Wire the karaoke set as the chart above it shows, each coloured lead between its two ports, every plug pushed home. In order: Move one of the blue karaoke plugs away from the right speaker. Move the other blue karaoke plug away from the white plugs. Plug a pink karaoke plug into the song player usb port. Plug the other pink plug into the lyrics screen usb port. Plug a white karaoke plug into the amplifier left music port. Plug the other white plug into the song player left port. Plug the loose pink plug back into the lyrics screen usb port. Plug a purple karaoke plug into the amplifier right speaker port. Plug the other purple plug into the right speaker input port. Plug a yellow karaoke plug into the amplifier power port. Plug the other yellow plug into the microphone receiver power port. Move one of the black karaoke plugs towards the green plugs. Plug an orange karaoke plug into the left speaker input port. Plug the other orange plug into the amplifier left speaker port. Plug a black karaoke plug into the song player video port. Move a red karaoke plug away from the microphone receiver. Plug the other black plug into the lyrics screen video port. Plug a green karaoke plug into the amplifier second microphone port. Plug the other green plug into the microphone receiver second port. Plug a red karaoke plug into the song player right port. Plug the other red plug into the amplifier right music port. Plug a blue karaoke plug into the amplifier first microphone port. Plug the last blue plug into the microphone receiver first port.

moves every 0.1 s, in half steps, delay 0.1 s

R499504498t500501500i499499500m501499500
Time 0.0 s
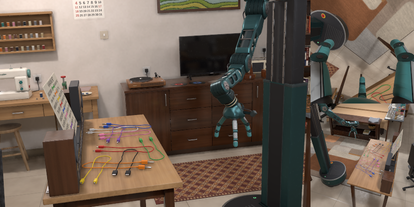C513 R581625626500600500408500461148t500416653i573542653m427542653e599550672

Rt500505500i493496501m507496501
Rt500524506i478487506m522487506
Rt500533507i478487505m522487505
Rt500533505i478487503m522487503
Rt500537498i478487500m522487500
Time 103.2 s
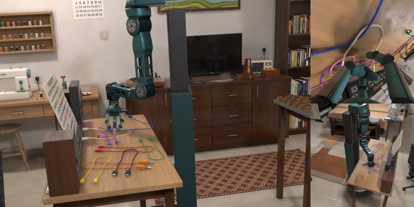C513 R434644741504582443506442418029t500530606i517510653m483510652e486586710

R504468495
R502482496
hold
hold
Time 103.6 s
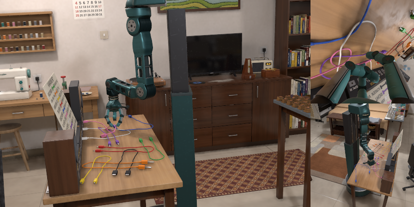C513 R434638741504582443506443418029t500529607i517510653m483510652e486586710

hold
Ri503502500m497502500
hold
hold
hold
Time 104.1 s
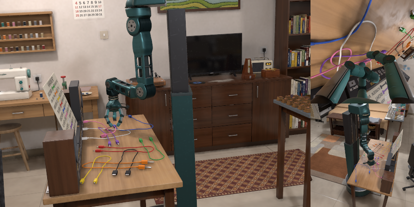C513 R434638741504582443506442418032t500530607i519511653m481511652e486586710

hold
hold
hold
hold
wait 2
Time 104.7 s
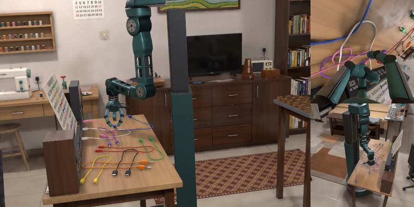C513 R434638741504582443506442418034t500530606i520512653m480512652e486586710

R488496484500516500500
R473488473500530500500
R465486466500538500500
R465488466500540500500
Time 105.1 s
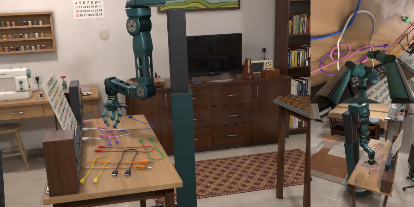C513 R430636738496582443495442418034t500530607i520512653m480512652e487586710

R468490466500542500500
R471494467500544500500
R475498469500544500500
R478500469500544500500
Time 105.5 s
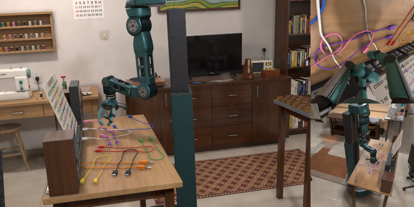C513 R423634732479582447470443424034t500529607i520512653m480512652e489586709

R480500470500542500500
R482500469500542500500
R484502467498540501500
R484502465498536501500
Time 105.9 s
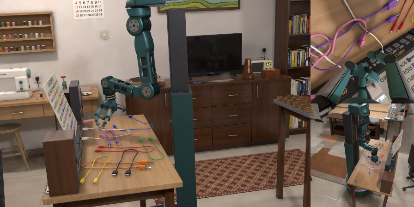C513 R419633728466582455450443434034t500530606i520512653m480512652e492585708

R486502463500532500500
R490502465500526500500
R495502476500516500500
hold
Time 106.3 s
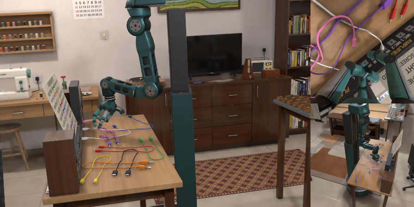C513 R415633722455582464436443449034t500529607i520512653m480512652e496585708

hold
hold
hold
R500504493
R498504491
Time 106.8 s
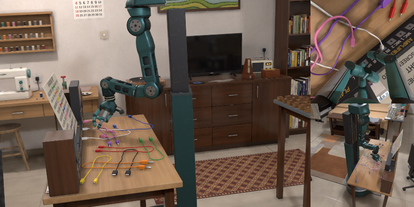C513 R415633722455582465435443450034t500530606i520512653m480512652e496585709

hold
hold
hold
B498500495
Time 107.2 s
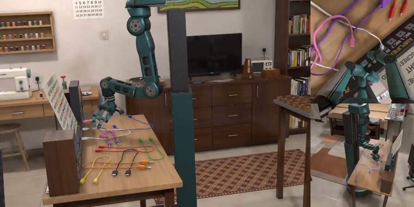C513 R415633721455582465435443449034t500530607i520512653m480512652e496585709

B490500481
B480501462
B473501448
B471501444
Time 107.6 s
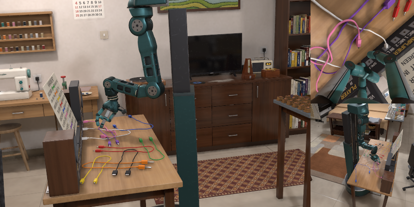C513 R420633727453582468432443454034t500529607i520512653m480512652e500585709

B473501449
B480501461
B490500481
hold
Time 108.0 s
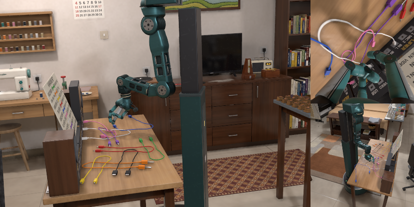C513 R435632737448582475427442464034t500530606i520512653m480512652e510585708

hold
hold
hold
hold
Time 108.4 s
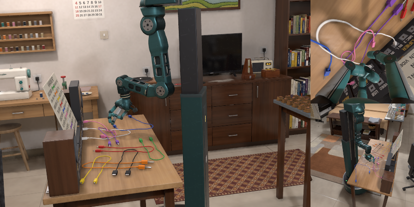C513 R434633736449582475426443464034t500529607i520512653m480512652e510585709

hold
hold
hold
hold
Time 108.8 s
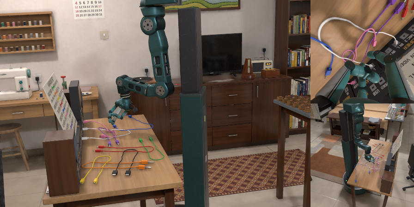C513 R433633738449582474426443464034t500530606i520512653m480512652e509585709

hold
R501498477501512502500
R492502466501526502500
R483506460500532500500
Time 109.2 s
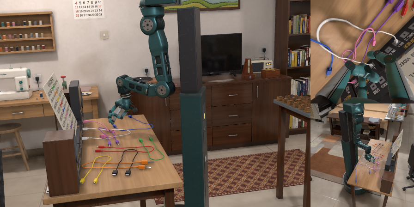C513 R433632736447582478425442468034t500529607i520512653m480512652e511585708

R478508464500530500500
R480508465500530500500
R481508467500532500500
R482510466500530500500
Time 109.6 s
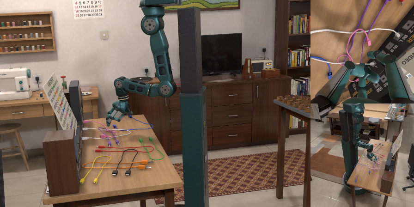C513 R429633730443582491420442486034t500530606i520512653m480512652e514585710

R483512463500530500500
R483516460500530500500
R483520460500530500500
R484522465500528500500
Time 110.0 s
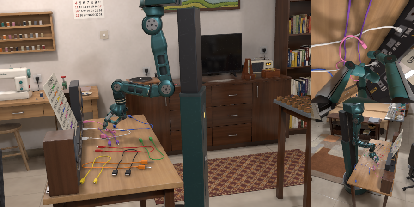C513 R426636724442582503418442503034t500530607i520512653m480512652e513585713

R485522469498526501500
R492514479
R497506490500504500500
hold
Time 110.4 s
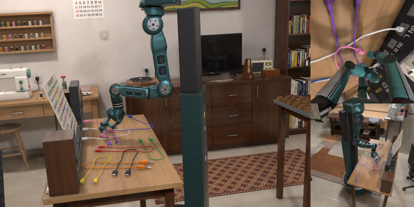C513 R423639720443581511420442515034t500530607i520512653m480512652e510585715

hold
R498508491499510498500
R495516489499520498500
R492520489500524500500
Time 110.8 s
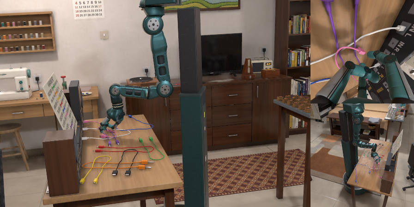C513 R423640720444582514421442520034t500530606i520512653m480512652e510585715

R493518488500522500500
R495516489499522498500
R495514489499518498500
R497510492502512499500
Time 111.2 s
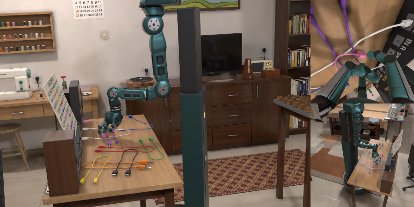C513 R422643720447582522425443533034t500529607i520512653m480512652e507585715

R500506493
R500502493500500500500
R500502493
hold
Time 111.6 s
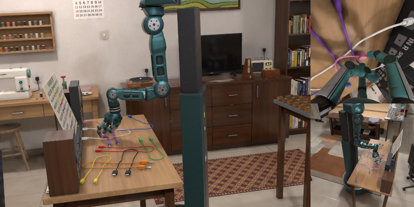C513 R422644719448582524426443535034t500530606i520512653m480512652e506586715

R502504493
R501510494
R501518494
R501522494
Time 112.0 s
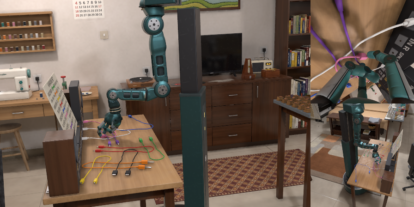C513 R422645719448582524426443535034t500529607i520512653m480512652e506586715

R501520494
R501512494
hold
hold
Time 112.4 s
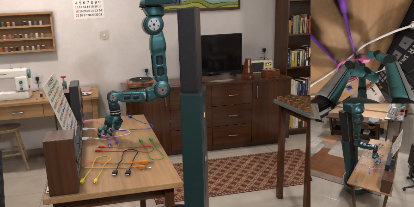C513 R422648719448582524426443535034t500530606i520512653m480512652e506586715

Ri492495500m509495500
Ri481489491m519489490
Ri481489490m519489490
Ri482489488m518489488
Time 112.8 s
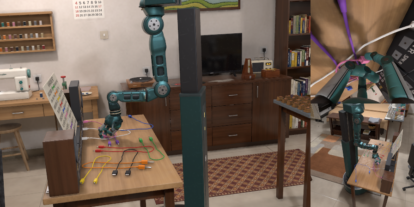C513 R422648719448582524426443535023t500529607i513508652m487508651e506586715

Ri482490488m518490488
Ri482490488
hold
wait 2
R500490493
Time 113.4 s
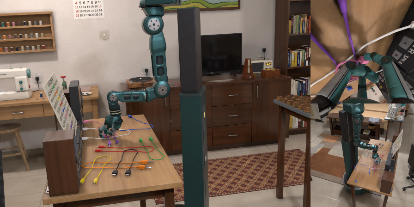C513 R422648719448582524426443535020t500530606i512507650m489506649e506586715

R500478493504498499500
R495480494510490497500
R489490495518482494500
R488498497522476493500
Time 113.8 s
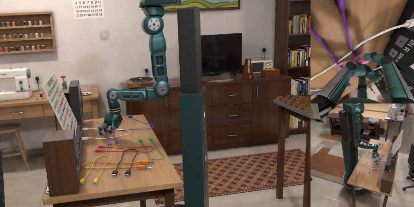C513 R421644719448582525424442531020t500529607i512507650m489506649e505586715

R486502495525474494500
R486502495525476494500
R486500495525476497500
R488502497525474497500
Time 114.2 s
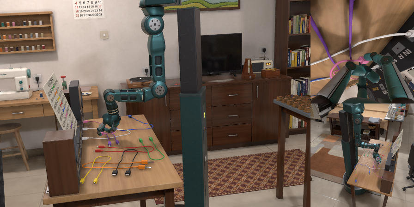C513 R419644720447580528419442510020t500530606i512507650m489506649e501586714

R488502497526474498500
R488502497524474499500
R488502497524474499500
R488502497526476501500
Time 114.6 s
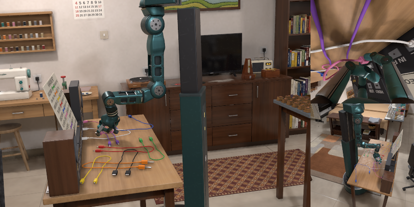C513 R416643721442574532419445481020t500529607i512507650m489506649e499586714

R489502495525476504500
R489504495524474505500
R490504497524474505500
R490502497524474505500
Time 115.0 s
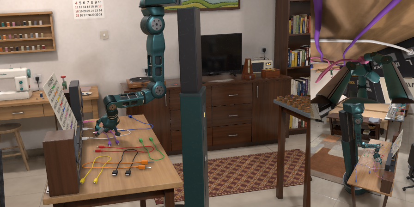C513 R413643721434567534426449457020t500530607i512507650m489506649e499586714

R490504497522476506500
R492510496516482505500
R496514495508490504500
hold
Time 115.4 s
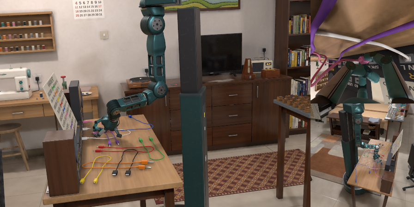C513 R410643722426559531437454438020t500530606i512507650m489506649e501586715

R501506494
hold
hold
hold
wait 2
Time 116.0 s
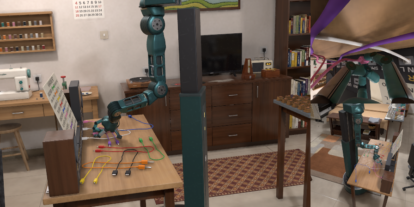C513 R410644722425558531438454436020t500530606i512507650m489506649e501586715

Rt500500499i489494493m510494493
Ri509505499m491505499
Rt500500501
Rt500500501i509505498m491505498
Ri509505498m491505498
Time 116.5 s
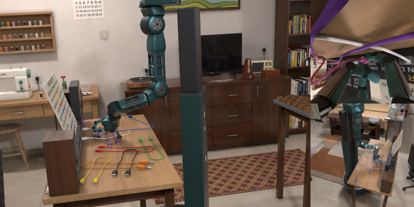C513 R410644722425558531438454436028t500530606i517510649m485509648e501586715

Ri508505501m492505502
Rt500500498i504502503m495503504
Ri500500504m499500504
Rm501499503
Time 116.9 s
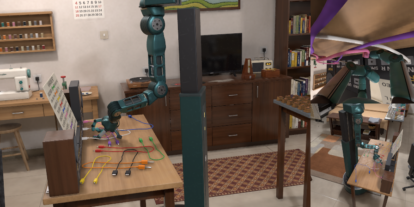C513 R410644722425558531438454436041t500530607i525515649m476514648e501586715

hold
Rt500500501
hold
Rt500500502
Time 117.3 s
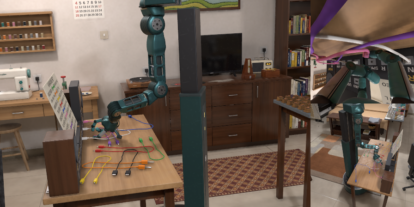C513 R410644722425558531438454436040t500530605i524514652m476514652e501586715

Rt500500501
R501502494
R501490494
R501476494498500497500
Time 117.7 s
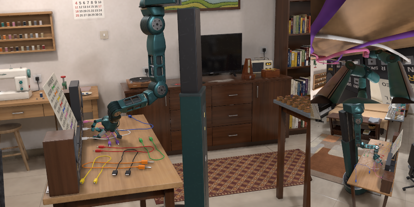C513 R410644722425558531438454436040t500530606i524514652m476514652e501586715

R501474494485500493500
R499480496473500490500
R500486497463500487500
R500490497461500487500
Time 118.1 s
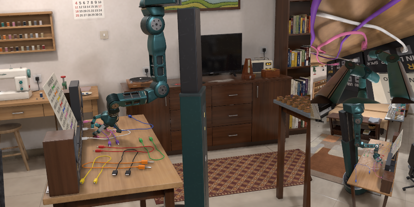C513 R410639722427564525436450441040t500530607i524514652m476514652e503586716

R499492496459500488500
R499492496458500486500
R498492497459500485500
R498492497461500487500
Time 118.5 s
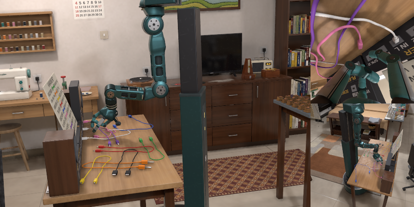C513 R410636722435576500430441460040t500530606i524514652m476514652e504586715

R498494497463500487500
R500496497470500490500
R500498497482500493500
hold
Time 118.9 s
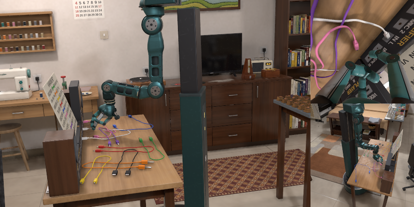C513 R410635722441578481426438475040t500530607i524514652m476514652e499586714

hold
hold
hold
R503506490501514502500
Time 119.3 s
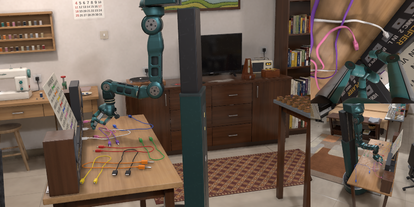C513 R410635722442579480425438475040t500530606i524514652m476514652e498586714

R503508488499526506500
R505510486499530506500
R505510486500530507500
R505512486500530507500
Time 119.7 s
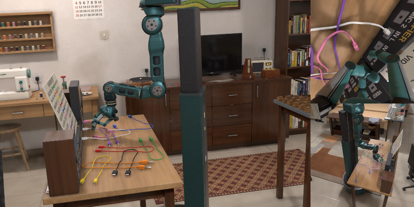C513 R411636721437577489424436487040t500530607i524514652m476514652e501586714

R503512488500530507500
R503510488500530507500
R505510486500532507500
R505510486500532507500
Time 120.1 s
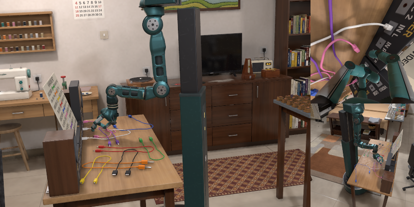C513 R411637720432573506427432505040t500530606i524514652m476514652e506586714

R505512486500530507500
R503512488502530506500
R502510486502532506500
R502510486502530506500
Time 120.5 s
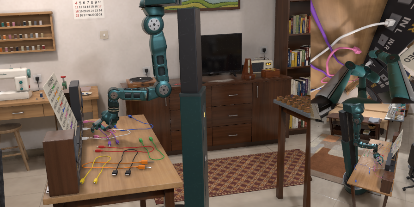C513 R412639719431570520433428519040t500530607i524514652m476514652e507585715

R503512488502530506500
R503516488502526503500
R503524490502520503500
R501528492
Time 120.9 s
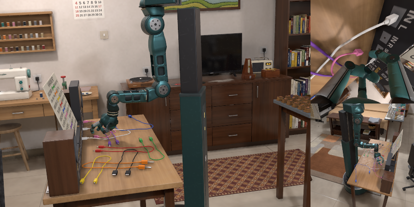C513 R413641718434566537442425532040t500530607i524514652m476514652e506586716

R501528494500504500500
R503522498
R508516504
R510510507
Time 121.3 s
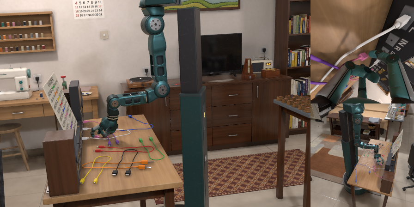C513 R413646719435565539444424534040t500530606i524514652m476514652e504586716

R512506509
R511504512
R511502512
R510500507
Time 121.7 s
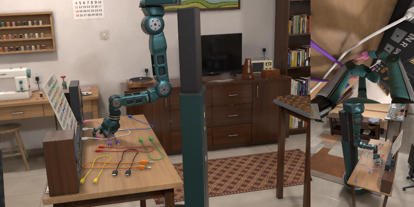C513 R415647722435566539444425534040t500530607i524514652m476514652e507585716

R508496504
R502488496
R498482487
R491482477
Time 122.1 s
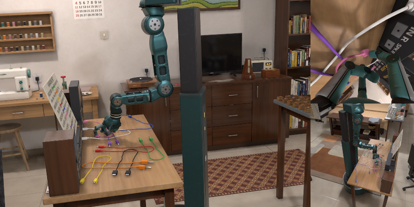C513 R416645724435566539444425534040t500530606i524514652m476514652e509585716

R488486474
R492492479
hold
R500502493
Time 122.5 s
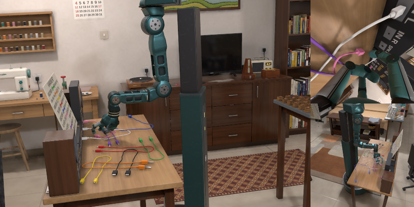C513 R414642721435566539444425534040t500530607i524514652m476514652e507585716

hold
hold
hold
R502504493
R504504495
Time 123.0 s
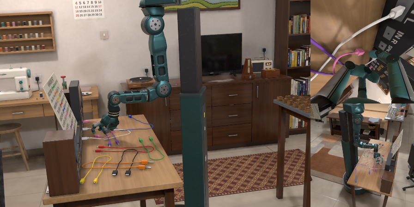C513 R414642721435566539444425534040t500530607i524514652m476514652e507585716

hold
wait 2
Ri496498500m504498500
hold
hold
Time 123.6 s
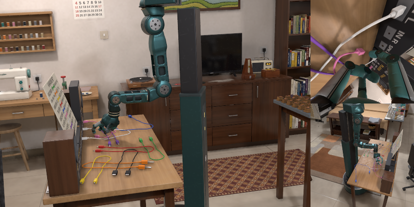C513 R414642721435566539444425534039t500530606i524514652m476514652e507585716

hold
Rm500500501
hold
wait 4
R499500486502504499500
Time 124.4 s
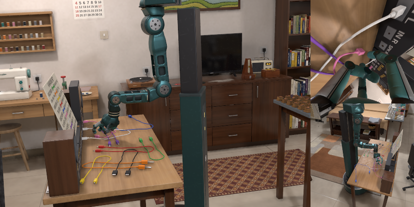C513 R414642721435566539444425534035t500530607i520512652m479512653e507585716

R499498481502508499500
R498500484
R500502490
hold
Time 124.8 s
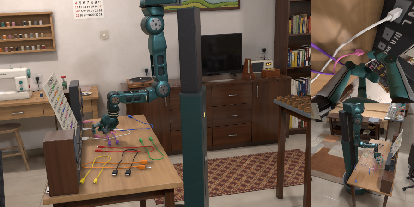C513 R414641719437565541445424535035t500530606i520512652m479512653e505586716

hold
R501520494
R499538496
R498540494500500500500
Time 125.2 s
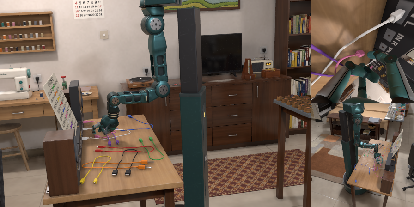C513 R414644719437566541445425535035t500530607i520512652m479512653e505586716

R500532493
R502520493
hold
hold
